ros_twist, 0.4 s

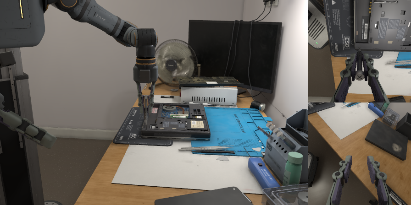R 599 -59 203, 17 71 -68, 97 0 25, 36. L 373 356 117, 0 0 -100, 65 76 0, 13. Camera 1118 -200 427, -75 59 -30, 62 78 0

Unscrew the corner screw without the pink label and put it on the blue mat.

right_twist: {linear: {x: -0.001, y: 0.001, z: 0.001}, angular: {x: 0.00, y: 0.00, z: 0.00}}
right_gripper: {position: 0.036}
left_twist: {linear: {x: 0.000, y: 0.000, z: 0.002}, angular: {x: 0.00, y: 0.00, z: -2.01}}
left_gripper: {position: 0.000}
